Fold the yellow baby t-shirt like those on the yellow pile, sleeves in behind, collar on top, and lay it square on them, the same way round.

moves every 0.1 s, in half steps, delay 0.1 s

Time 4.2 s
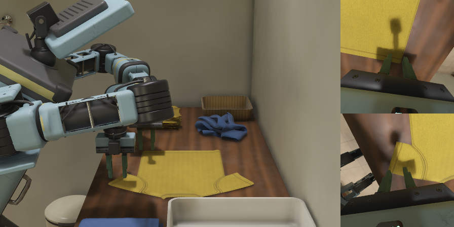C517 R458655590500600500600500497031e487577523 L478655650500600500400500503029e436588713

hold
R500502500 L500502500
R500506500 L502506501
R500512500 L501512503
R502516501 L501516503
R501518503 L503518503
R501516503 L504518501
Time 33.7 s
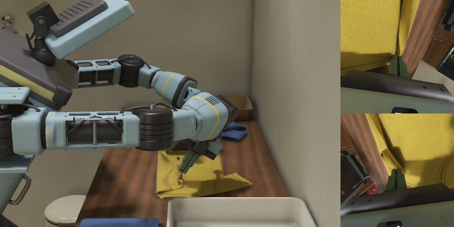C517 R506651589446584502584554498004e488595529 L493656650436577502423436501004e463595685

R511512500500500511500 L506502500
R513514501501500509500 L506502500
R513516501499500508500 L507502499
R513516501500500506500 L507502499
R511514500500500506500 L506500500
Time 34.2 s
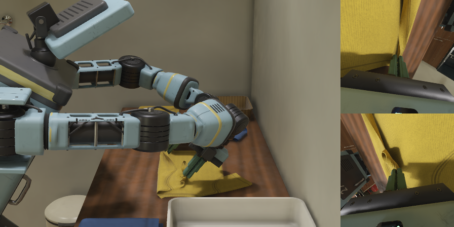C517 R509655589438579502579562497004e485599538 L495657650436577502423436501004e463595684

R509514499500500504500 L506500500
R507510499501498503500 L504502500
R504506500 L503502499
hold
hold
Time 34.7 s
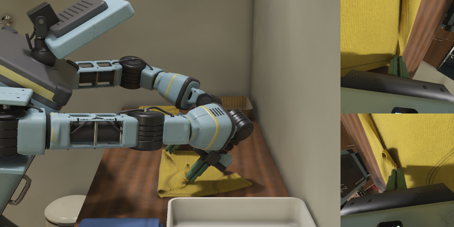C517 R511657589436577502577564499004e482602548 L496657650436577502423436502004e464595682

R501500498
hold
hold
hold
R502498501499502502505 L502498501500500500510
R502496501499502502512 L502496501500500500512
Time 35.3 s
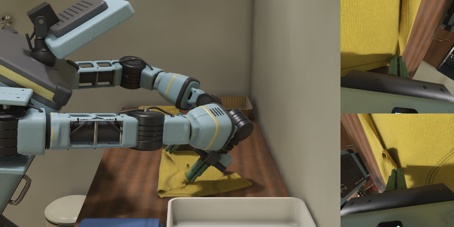C517 R511657589436577502577564498004e482602548 L496657650436577502423436502004e464595682

R502496501500500500500 L504498501
R504494500500498500508 L504498500500500500509e505488493
R504494500 L506496500
R502494501500500500500e488498525 L508500501500500500503
Re492498514 L511500500
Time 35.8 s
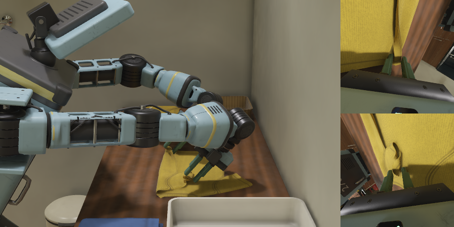C517 R512656589435576502576565498024e480602553 L497655650436577502423436502024e465593681

L511500500
hold
R502500501500500500503
L500500500
hold
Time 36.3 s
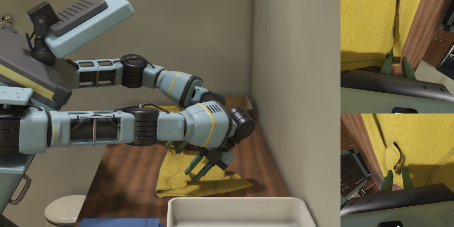C517 R512656589436577502577564498024e479602555 L498655650436576502424436502026e466594679

hold
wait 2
R506500500498500495500e516490465 L500498500500500496500
R504498500498500488500e539478425 L503496499499502491500
R499496497499500487500 L503494499498502488500
R498494499502500486500 L503494499498500488500
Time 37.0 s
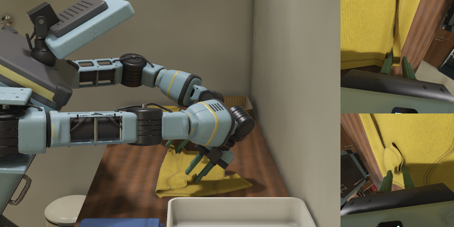C517 R513656589439579501579561497027e482600547 L499655650438579502422438502027e465593681

R499496502502500486500 L502496501501500487500
R506498500500500478500 L507498499499500480500
R513502499499500470500 L512502498498500473500
R518502499500500468500 L515504500499500470500
R522502500501500466500 L520504499500500468500
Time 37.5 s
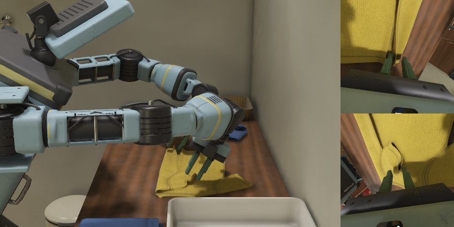C517 R514655589455589501589545498027e487593533 L500654650452588501412452503027e461589687

R526504500501500466500 L526504500498500467500
R530502499501500466500 L530504499498500467500e482488523
R535498499499502470500 L535500499499500471500e488488514
R537494500500500474500 L535496499499500476500e493486508
R539490500500500478500 L539488499500500478500e497492503
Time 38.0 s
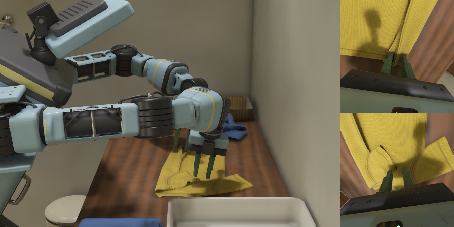C517 R521655589485599501599515497027e488586526 L508655650480598500402480503027e457586693

R541482499499500480500 L541482499499500480500e500494500
R539478499499500487500 L539478499500500485500e501492496
R537476500500500494500 L539476500500500485500e505490493
R532478502 L535478499500500489500e506486490
R523486501 L526486500500500494500e506494491
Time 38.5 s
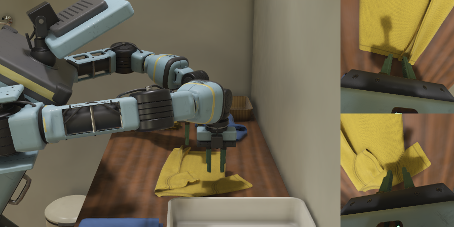C517 R532650588499600500600501497027e487583527 L518650650497600500400497503027e457584693

R513492499 L513492499e504500495
hold
hold
L500500500
L500502500500500500508
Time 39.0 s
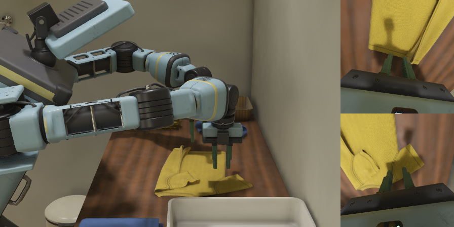C517 R535648588499600500600501498027e487583529 L522648649500600500400500503027e458583692

L493506501500502500500
L484508502499506502511
L477512504499508504500
L473514502499510504509
L473516504501510503500
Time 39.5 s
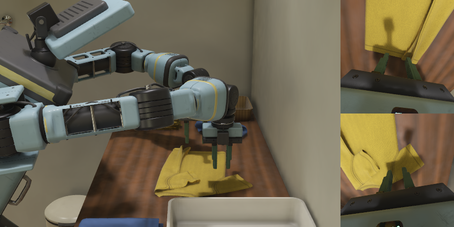C517 R535648588499600500600501498027e487583529 L519649650499600500400499507046e457584694

L473518504501510503503
L473520502
L475522503
L480522503
L485524500
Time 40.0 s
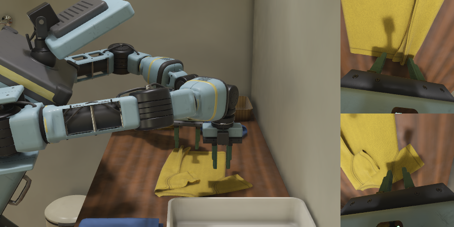C517 R535648588499600500600501498027e487583529 L512654651497600500401497513058e454586698

L492522499
L497520501
L500516500
L500518500499500502500
L500514500
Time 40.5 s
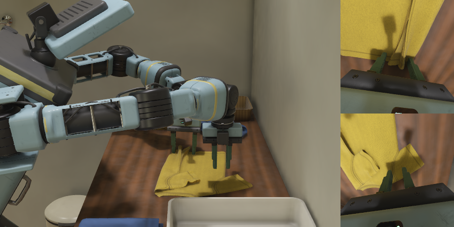C517 R535648588500600500600500498027e487583529 L510659651498600500401498513057e453588699

L499510502
L499508502
L500506500
hold
hold
L497506501500500500506
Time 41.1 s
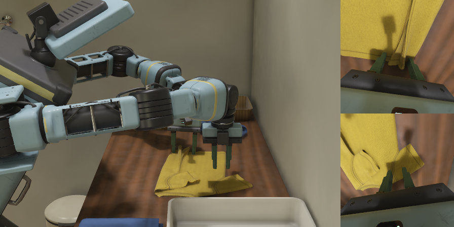C517 R535648588499600500600501498027e487583529 L510659651497600500401497513057e453588699

L496504500
L495504502499500502507
L495504502
L493504501500500500505
L491504501
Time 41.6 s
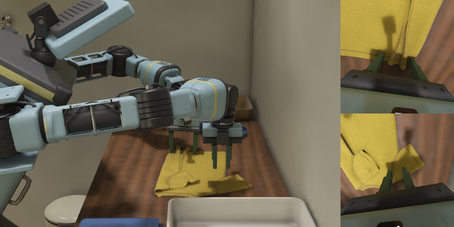C517 R535648588499600500600501498027e487583529 L509659651497600500401497513072e452588699

L493504501501500503505
L493504501
L493504501499500502506
L490504503
hold
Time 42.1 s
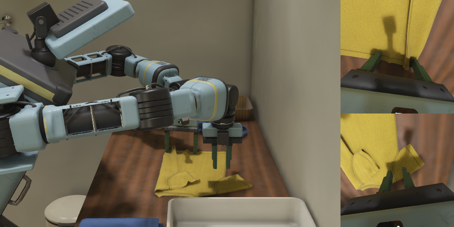C517 R535648588499600500600501498027e487583529 L507659651497600499401497513084e451588700

L496504500
hold
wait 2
R504502500 L497498501
R507502499500502500500 L499494502
R509504499 L502492501
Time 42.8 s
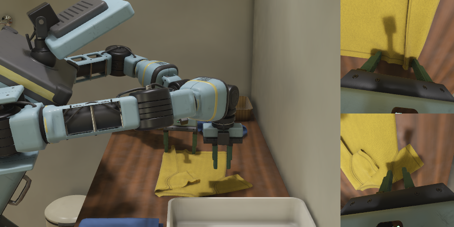C517 R536649588499600500600501497027e487583529 L507658651497600499401497513084e451588701

R510506497 L504492500
R512506496501502498500 L510494497
R514506497 L516498498
R514508497500504500500 L523500496
R515510495 L527500498
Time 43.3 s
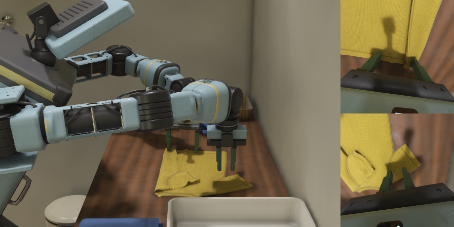C517 R539650587500600500600500495027e487585531 L509657651496600499401496513084e452588700

R517510496500502500500 L531500497
R517508496500502500500 L536498497501500498486
R517508496500504500500 L540494497501498496500e518494477
R517508496500504500503 L545492495501496492478e521492474
R517508496 L552490495
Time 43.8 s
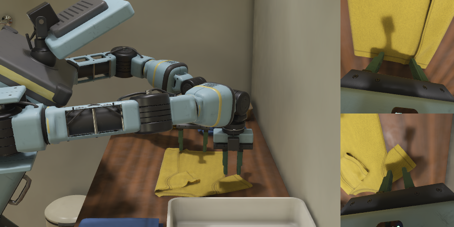C517 R543652586500600500600500492027e487587535 L519656650498600500401498512063e457588694

R515510495498502499500 L553490496501500498485
R515508495498504499500 L557492493
R514508497 L559496492500500500489
R512506496500502500500 L557500493
R510506497 L552502495501500498496
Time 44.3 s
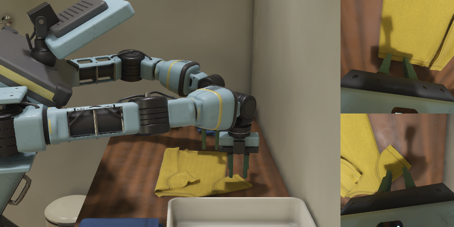C517 R547655585500600499599500490030e485591540 L534654648499600500401499512032e464589683

R510504497501502498500 L540508497
R507504499 L527508498
R504502500 L513504499
hold
hold
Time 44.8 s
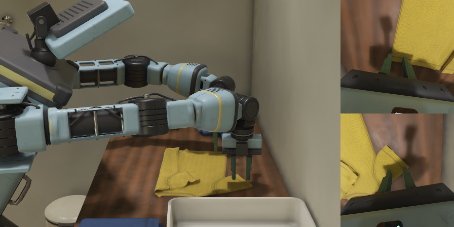C517 R549656584500600500599500489030e485592543 L541655647500600500401500512028e469592672

hold
L500502500
R500506500 L500508500
R500514500 L499514502
R500520500 L499520502
R500522500 L499522502
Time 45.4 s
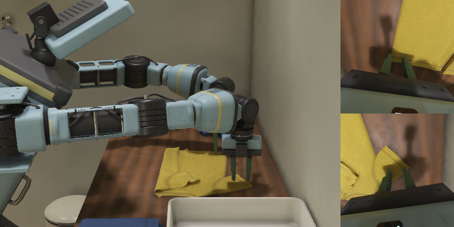C517 R549657584500600500599500489030e484593543 L541657647500600500401500512028e469593672

R500520500 L498520499
R502518501 L497520501
R502514501 L497516501
R502512501 L497514501
L500512500
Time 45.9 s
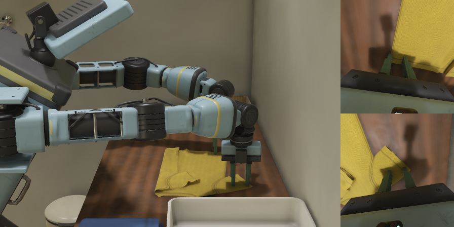C517 R549661584501600500599499489030e484596545 L541659647500600500401500512027e469594672

R502510501 L500510500
R502508501
hold
hold
R500508500500500500493 L497510501500500500495
R497508501 L496508500
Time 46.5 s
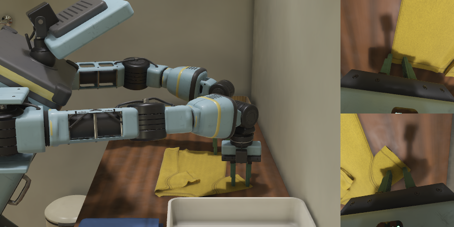C517 R549661584500600500599500489030e484596545 L541659647500600500401500512028e469594672

R496508500500500500493 L495508502500500500493
R496508500 L495508502
R496508500499500502496 L496508500500500500496
R493508501 L494508500
R493508501500500500495 L493508501500500500496
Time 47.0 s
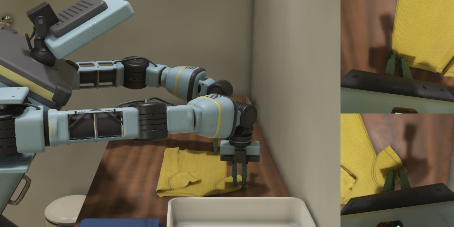C517 R548661585500600500599500489014e485595542 L540659648501600500401500512013e468594674

R493506501 L493508501
R494508500499500502497 L495508502499500502497
R494508500 L493508501
R494506500
L496508500500500500500
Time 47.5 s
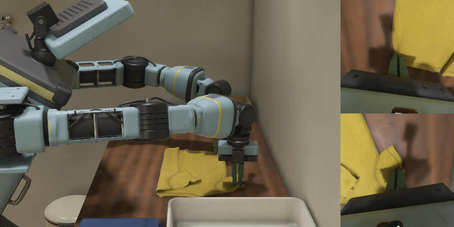C517 R546661585500600500599500489004e485594540 L538659648500600500401500512004e467594676

R497508501
R497508501
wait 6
R498506499
hold
R497508501
hold
hold
hold
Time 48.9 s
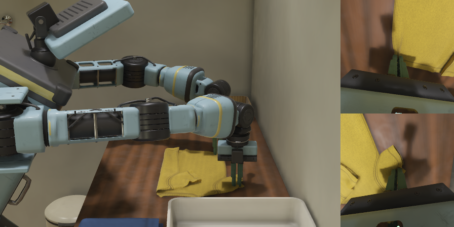C517 R546661585500600500599500489004e486594539 L538659648501600500401501512004e467594677

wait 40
R498500499501500498500 L500506500500500500500
R498492499500500496500 L500504500499500497500
R498486499499500493500 L498502499500500496500
R497482501499500493500 L497498501500500496500
R497480501499500493500 L497496501498500495500
